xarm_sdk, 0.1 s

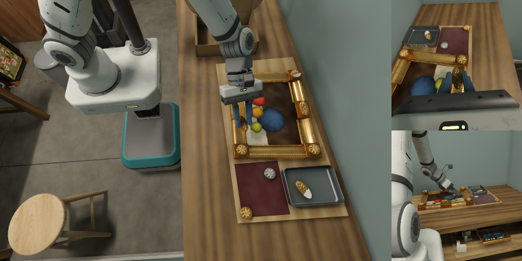R 308 498 95, 66 10 -74, 14 -99 -1, 25. Base. Camera 541 362 617, -39 -2 -92, 7 100 -6
arm.set_servo_cartesian([308.4, 497.8, 95.4, -179.3, -42.1, 7.7])
arm.set_gripper_position(192)
base.move(0.0, 0.0, 0.0)

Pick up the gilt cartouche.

arm.set_servo_cartesian([256.3, 501.0, 92.7, -179.5, -41.5, 0.1])
arm.set_gripper_position(0)
base.move(0.1, 0.0, 0.0)
